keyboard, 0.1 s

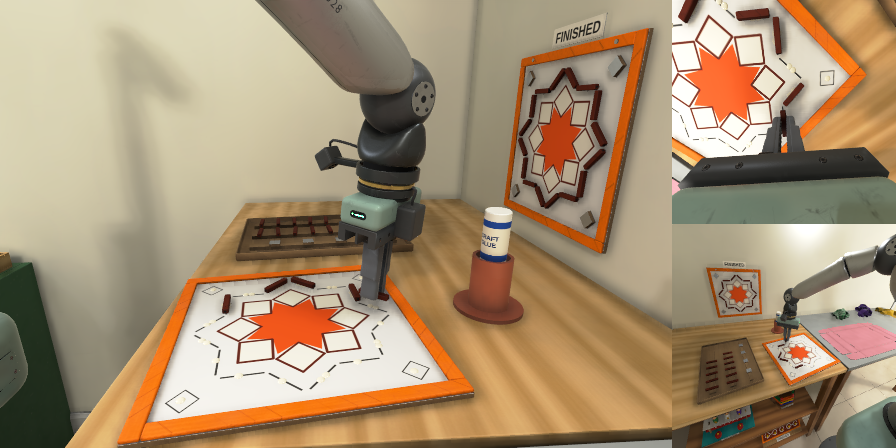R 45 210 429, -8 99 6, 57 0 82, 7. Base. Camera 1024, 0 29 96, 100 1 0

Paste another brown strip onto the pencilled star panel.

> f6 x1
